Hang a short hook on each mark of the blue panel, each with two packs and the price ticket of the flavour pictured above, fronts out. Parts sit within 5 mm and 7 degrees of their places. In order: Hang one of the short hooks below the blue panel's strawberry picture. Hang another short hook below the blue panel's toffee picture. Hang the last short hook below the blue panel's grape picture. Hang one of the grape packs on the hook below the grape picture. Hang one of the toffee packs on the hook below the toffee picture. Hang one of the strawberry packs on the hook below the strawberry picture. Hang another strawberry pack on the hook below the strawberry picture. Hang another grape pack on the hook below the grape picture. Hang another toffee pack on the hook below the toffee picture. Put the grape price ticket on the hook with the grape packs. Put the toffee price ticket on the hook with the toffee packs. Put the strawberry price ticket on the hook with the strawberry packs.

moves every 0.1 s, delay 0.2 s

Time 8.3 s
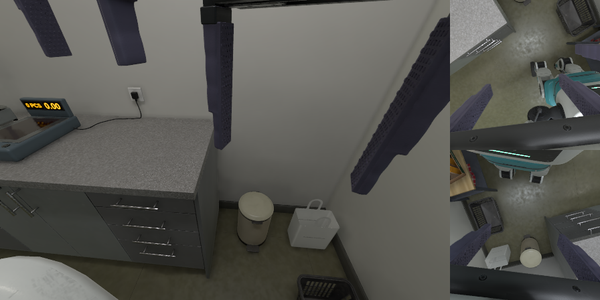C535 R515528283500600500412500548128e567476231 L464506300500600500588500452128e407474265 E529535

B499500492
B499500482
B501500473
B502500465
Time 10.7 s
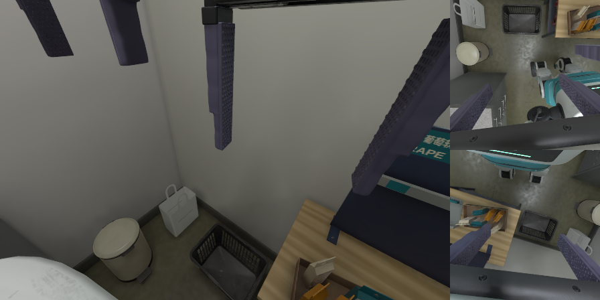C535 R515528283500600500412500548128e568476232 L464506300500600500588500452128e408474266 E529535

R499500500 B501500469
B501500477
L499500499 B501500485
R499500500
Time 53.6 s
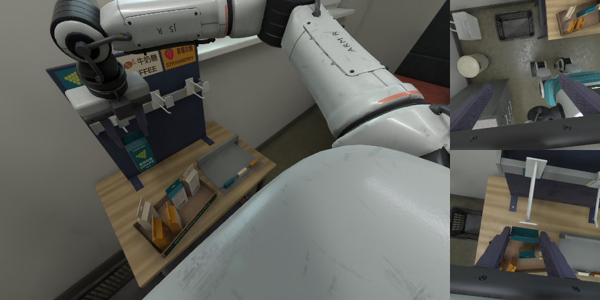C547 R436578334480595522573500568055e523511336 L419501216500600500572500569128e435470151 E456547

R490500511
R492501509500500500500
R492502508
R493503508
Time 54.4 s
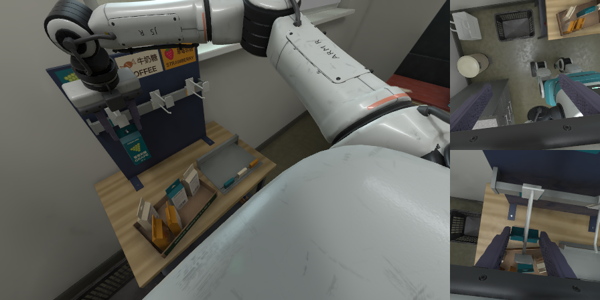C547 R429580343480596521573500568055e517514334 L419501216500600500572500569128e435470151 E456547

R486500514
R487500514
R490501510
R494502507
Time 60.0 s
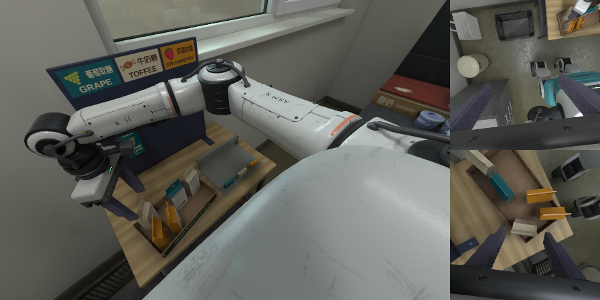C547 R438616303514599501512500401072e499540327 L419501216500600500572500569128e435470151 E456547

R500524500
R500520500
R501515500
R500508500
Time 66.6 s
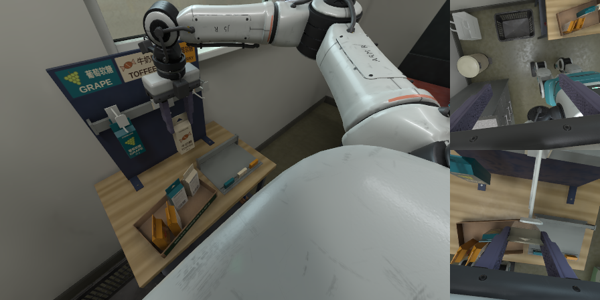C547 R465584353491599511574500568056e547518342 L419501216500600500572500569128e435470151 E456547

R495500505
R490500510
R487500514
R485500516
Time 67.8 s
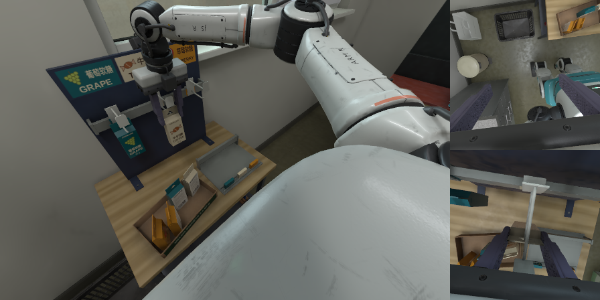C547 R455585365491599510573500568056e534520341 L419501216500600500572500569128e435470151 E456547

R490501510
R488500513
R487499514
R488499513
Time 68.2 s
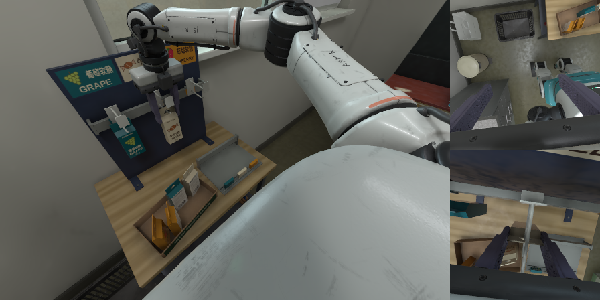C547 R450586369491599510573500568056e528521340 L419501216500600500572500569128e435470151 E456547

R492502509
R495504506
hold
hold
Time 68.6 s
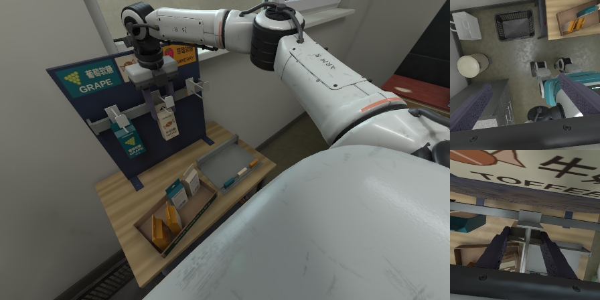C547 R446587373491599510573500568056e523522339 L419501216500600500572500569128e435470151 E456547

hold
R500500501500500500517
hold
R500500500
hold
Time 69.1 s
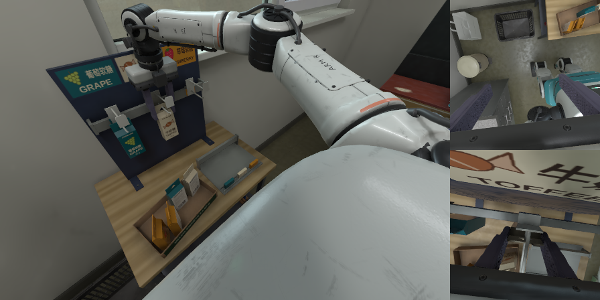C547 R446587374491599510573500568056e522522339 L419501216500600500572500569128e435470151 E456547

hold
hold
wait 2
R506499494
R512498486
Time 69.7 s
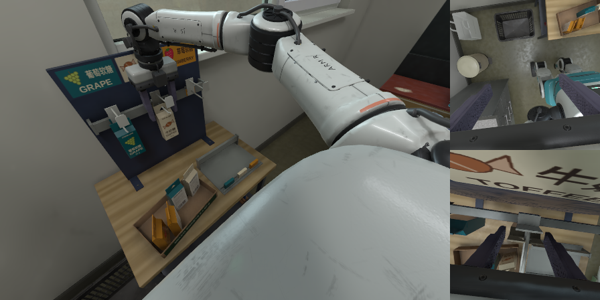C547 R446587374491599510573500568073e522522339 L419501216500600500572500569128e435470151 E456547

R522496477
R529495469e539490506
R532495465
R531496463499497500500
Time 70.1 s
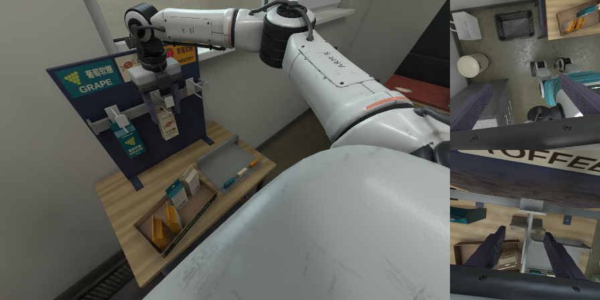C547 R453586366490599511573499568073e535519341 L419501216500600500572500569128e435470151 E456547

R525497464499485500500
R517499466499472499500
R507502471499461499500
R499504476499455499500
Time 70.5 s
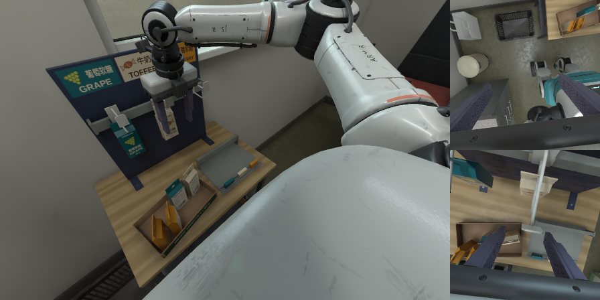C547 R465584351488599510562500578073e549519342 L419501216500600500572500569128e435470152 E456547

R496504479499453499500e499504501
R495504479499452500500e496503501
R496504479499452500500e494504501
R497504479500452500500e492505501
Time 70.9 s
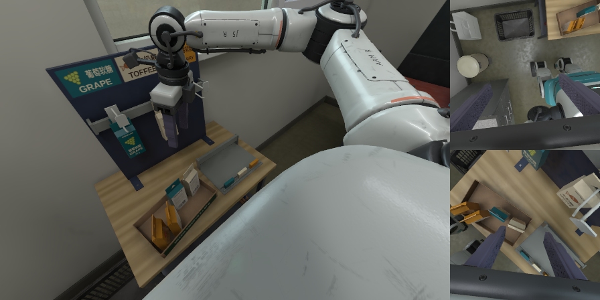C547 R465585341486599500500500600073e549521343 L419501216500600500572500569128e435469151 E456547

R497504480500452500500e491506501
R497504479500452500500e487506501
R498504480500452500500e485504500
R498504480500452500500e482502499
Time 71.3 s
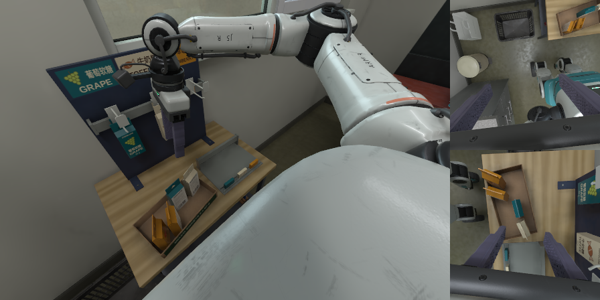C547 R464587331489599491434500575073e545523343 L419501216500600500572500569128e435469151 E456547

R498504481500453500500
R498503481500453500500
R499504481500452500500
R498504481500452500500
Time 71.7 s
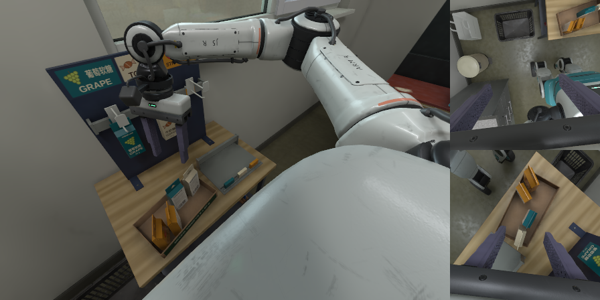C547 R463588323498599486401500513073e538525343 L419501216500600500572500569128e435469151 E456547

R498504482500452500500
R498504482500452500500e478500495
R498504483500452500500e480500495
R497504483500453500500e479501494
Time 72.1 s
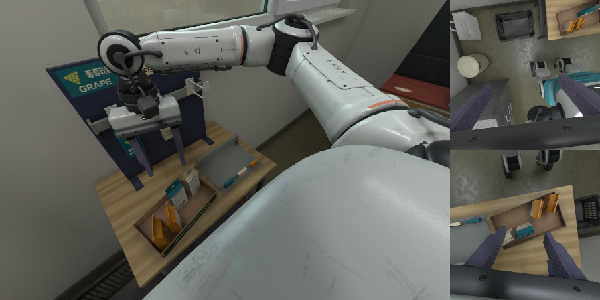C547 R462590315508599488417500444073e528526341 L419501216500600500572500569128e435469152 E456547

R497504483500453500500e481501494
R497505483500452500500e482502494
R497509483500452500500e483504494
R497516484500455500500e484506494
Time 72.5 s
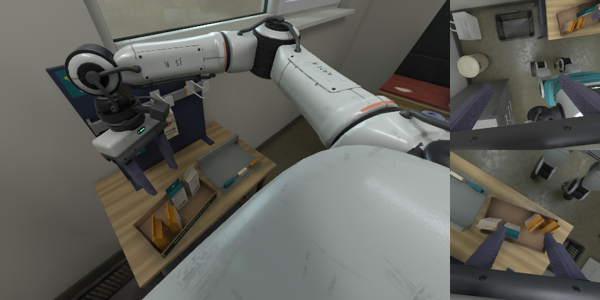C547 R461592307513599497475500403073e520527338 L419501216500600500572500569128e435469151 E456547

R497530488500466500500
R498540493500479500500
R499536496499491500500
R500524499
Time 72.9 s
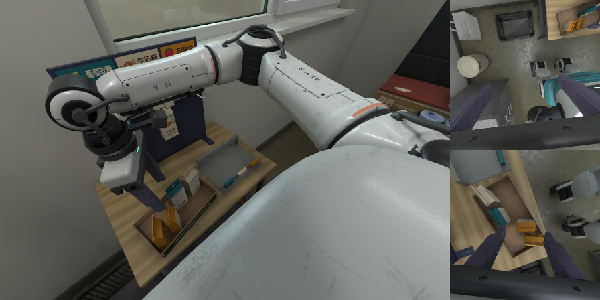C547 R460602301513599505533500406073e514532337 L419501216500600500572500569128e435470152 E456547

R500512500500500501500
hold
hold
hold
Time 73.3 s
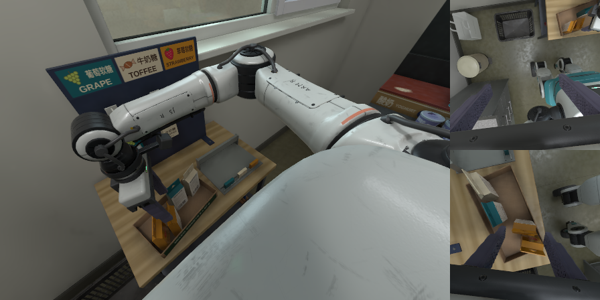C547 R459611301513599505538500407073e514536336 L419501216500600500572500569128e435470151 E456547

R500507501
R500514501
R500520500
R500522500
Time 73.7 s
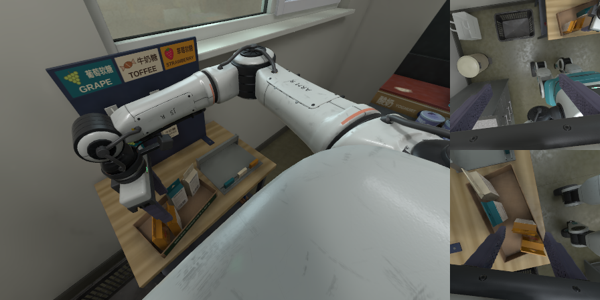C547 R459613301513599505537500407073e514537337 L419501216500600500572500569128e435470151 E456547

R500524500
R500524500
R500521500
R500516500
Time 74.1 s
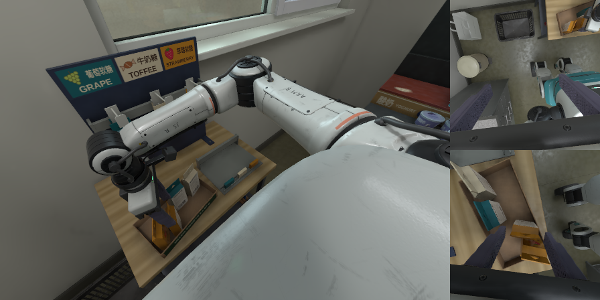C547 R459623301513599505537500407073e514543336 L419501216500600500572500569128e435470151 E456547

R501509499
R500503500
hold
R500499500500501500497
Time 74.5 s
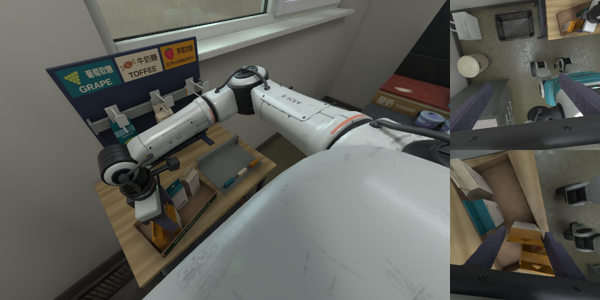C547 R460629301513599505537500407073e513545336 L419501216500600500572500569128e435470151 E456547

R500499500500501500496
hold
hold
hold
R500500500500500500497
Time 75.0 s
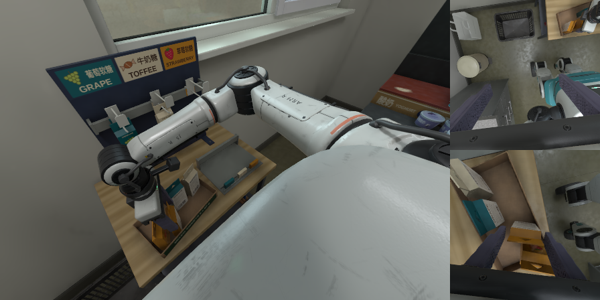C547 R460629301513599505536500407069e513545336 L419501216500600500572500569128e435470151 E456547

hold
R500500500500500500497
hold
R500500500500500500497
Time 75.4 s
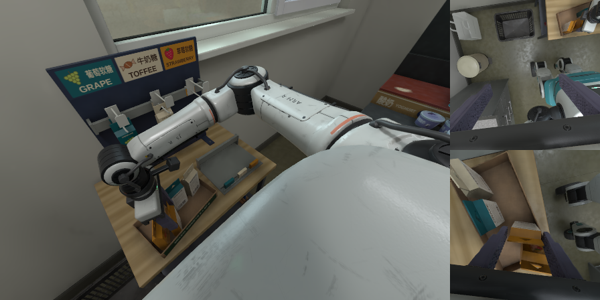C547 R460629301513599505536500407063e514545336 L419501216500600500572500569128e435470151 E456547

hold
R500500500500500500497
hold
R500500500500500500497
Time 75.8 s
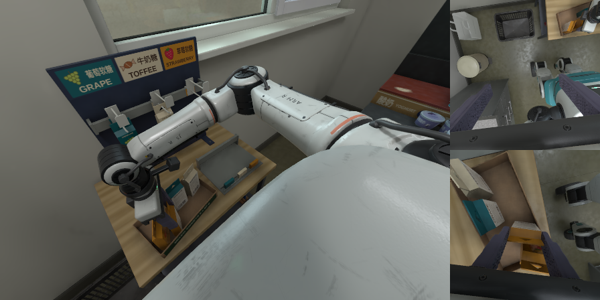C547 R460629301513599505536500407057e514545336 L419501216500600500572500569128e435470151 E456547

hold
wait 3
R500492500
R500484500500499500500
R499480500
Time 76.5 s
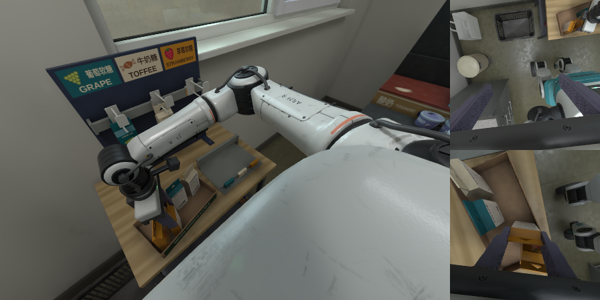C547 R460627301513599505536500407056e514544336 L419501216500600500572500569128e435470151 E456547

R500479499
R500475500
R500470500500500499500
R499462500
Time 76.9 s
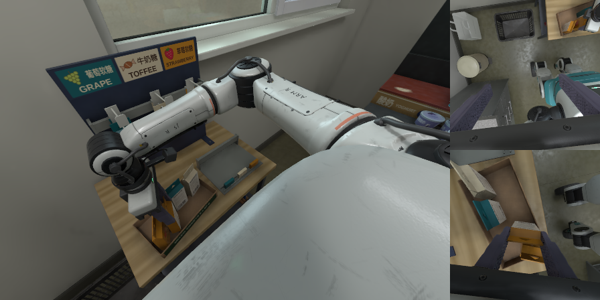C547 R460618301513599505537500407056e514539336 L419501216500600500572500569128e435470151 E456547

R500455500
R500453500
R501456501500501500500
R503460504500508500500e506477500
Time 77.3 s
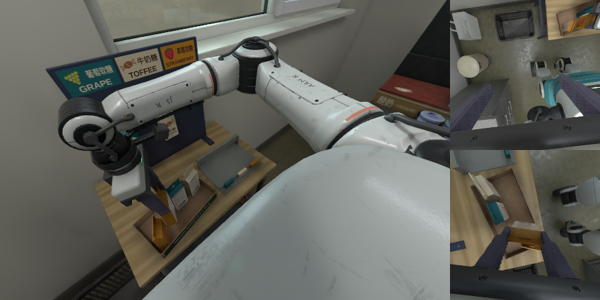C547 R459599301513599505537500407056e515530336 L419501216500600500572500569128e435470151 E456547

R506465509500518500500
R510479516500531499500
R513493521500542499500
R514499524500546500500
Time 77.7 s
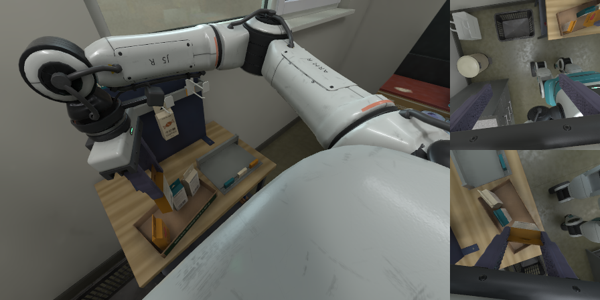C547 R462585305514599502511500401056e519523338 L419501216500600500572500569128e435470152 E456547

R514500524500547500500
R514500524500548500500e531498507
R514500524501548500500
R514499524501547500500
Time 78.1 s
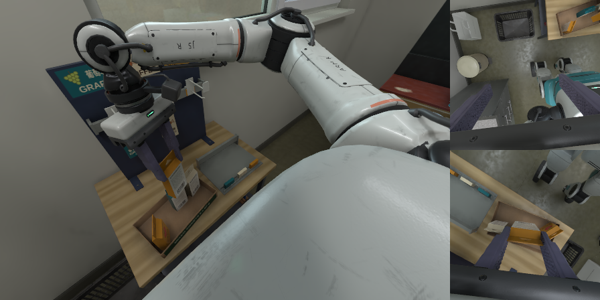C547 R468585315511599492444500417056e532523341 L419501216500600500572500569128e435470151 E456547

R514499525500547499500
R513499525500547500500
R513500525500547500500e531498500
R513500526500548500500
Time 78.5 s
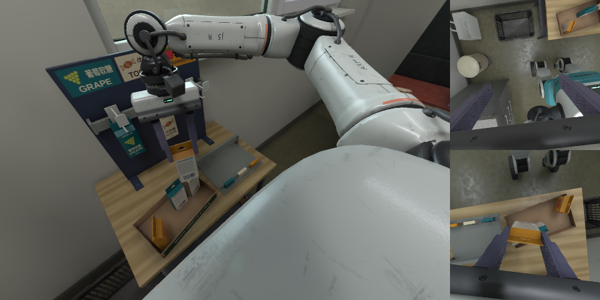C547 R474584326504599487403500475056e546524343 L419501216500600500572500569128e435469151 E456547

R513499526500548500500
R513499526501547500500
R513500527501547499500
R513500527500547500500
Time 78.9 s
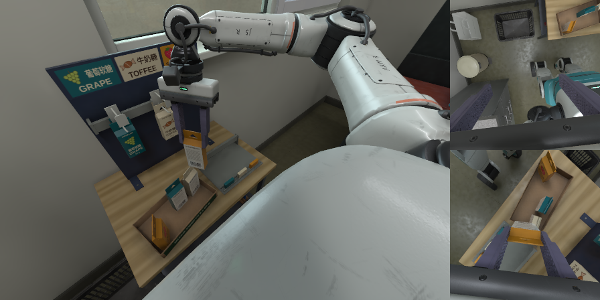C547 R480584337494599488411500545056e559524342 L419500216500600500572500569128e435469152 E456547

R514499527500548500500e522498495
R514499527500548500500
R514499527501547500500
R515500528501547500500
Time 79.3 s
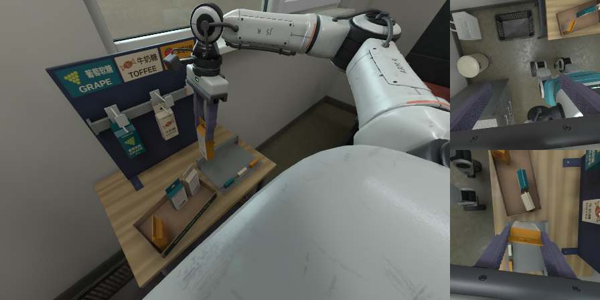C547 R486584349487599495462500593056e568524340 L419501216500600500572500569128e435470151 E456547

R515499528500548500500
R515499528500548500500
R514499528500546500500
R506500531500541500500e495495501
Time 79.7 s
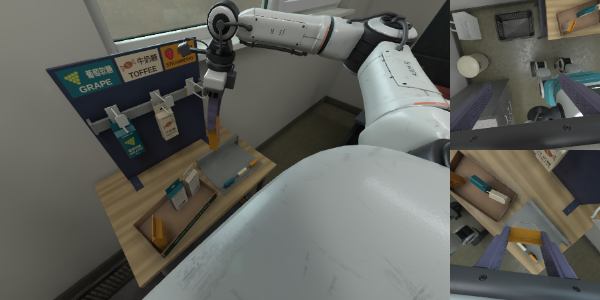C547 R492584361487599505533500595056e573525339 L419501216500600500572500569128e435470151 E456547

R497500534501533500500
R490499528501519499500
R488500518
R492500508
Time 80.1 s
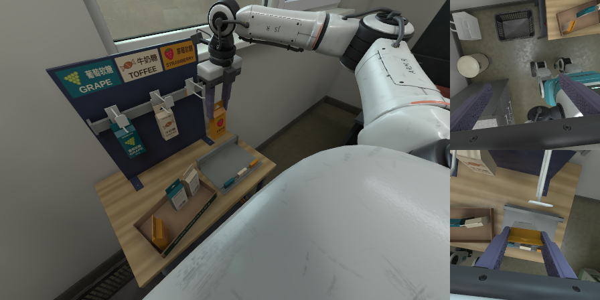C547 R492584374491599510573500568056e568524340 L419501216500600500572500569128e435470151 E456547

hold
hold
hold
R495499506500500501500
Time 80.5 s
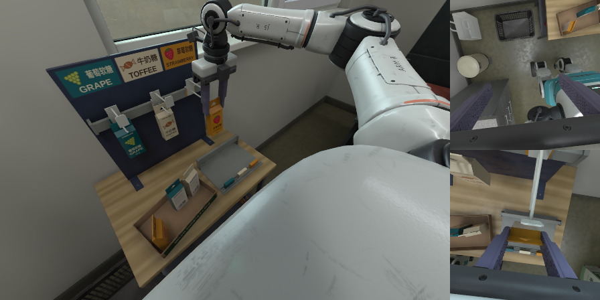C547 R490584377491599510573499568056e565523341 L419501216500600500572500569128e435470151 E456547

R490499511
R486499515
R485499516500501500500
R488500514
